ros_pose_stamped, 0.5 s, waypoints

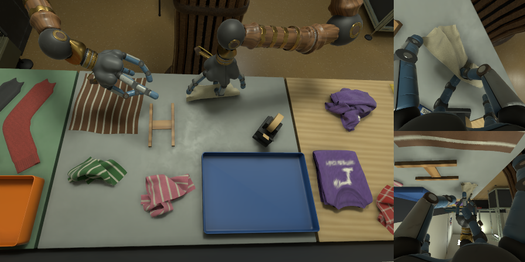R 443 -268 139, 0 77 -64, -71 45 54, 27, tips 0 -24 179, 139 0 161, 0 22 179, -140 0 160. L 400 10 64, 0 0 -100, -99 -15 0, 0, tips 0 12 175, 115 0 177, 0 -8 173, -116 0 177. Base. Camera 890 -125 800, -37 7 -93, 1 100 7
right_pose: {position: {x: 0.4431, y: -0.2675, z: 0.1390}, orientation: {x: -0.347, y: 0.836, z: 0.392, w: 0.165}}
right_gripper: {position: 0.0271}
right_thumb: {thumb_x: 0.0000, thumb_y: -0.0244, thumb_z: 0.1788}
right_index: {index_x: 0.1391, index_y: 0.0000, index_z: 0.1610}
right_middle: {middle_x: -0.0002, middle_y: 0.0223, middle_z: 0.1790}
right_ring: {ring_x: -0.1402, ring_y: 0.0002, ring_z: 0.1604}
left_pose: {position: {x: 0.4002, y: 0.0100, z: 0.0636}, orientation: {x: -0.759, y: 0.651, z: 0.002, w: 0.001}}
left_gripper: {position: 0.0000}
left_thumb: {thumb_x: 0.0000, thumb_y: 0.0120, thumb_z: 0.1747}
left_index: {index_x: 0.1152, index_y: 0.0000, index_z: 0.1771}
left_middle: {middle_x: 0.0002, middle_y: -0.0075, middle_z: 0.1732}
left_ring: {ring_x: -0.1156, ring_y: -0.0001, ring_z: 0.1770}
base: {forward: 0.0000, left: 0.0000, turn_left: 0.000}

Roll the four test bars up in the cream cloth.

right_pose: {position: {x: 0.4436, y: -0.2675, z: 0.1396}, orientation: {x: -0.347, y: 0.836, z: 0.392, w: 0.165}}
right_gripper: {position: 0.0273}
right_thumb: {thumb_x: 0.0000, thumb_y: -0.0248, thumb_z: 0.1791}
right_index: {index_x: 0.1398, index_y: 0.0000, index_z: 0.1604}
right_middle: {middle_x: -0.0001, middle_y: 0.0217, middle_z: 0.1789}
right_ring: {ring_x: -0.1403, ring_y: -0.0006, ring_z: 0.1605}
left_pose: {position: {x: 0.3852, y: 0.0089, z: 0.0485}, orientation: {x: -0.767, y: 0.642, z: 0.003, w: 0.001}}
left_thumb: {thumb_x: 0.0000, thumb_y: 0.0019, thumb_z: 0.1675}
left_index: {index_x: 0.1159, index_y: 0.0000, index_z: 0.1768}
left_middle: {middle_x: 0.0004, middle_y: 0.0082, middle_z: 0.1624}
left_ring: {ring_x: -0.1162, ring_y: -0.0001, ring_z: 0.1765}
base: {forward: 0.0002, left: -0.0006, turn_left: 0.000}
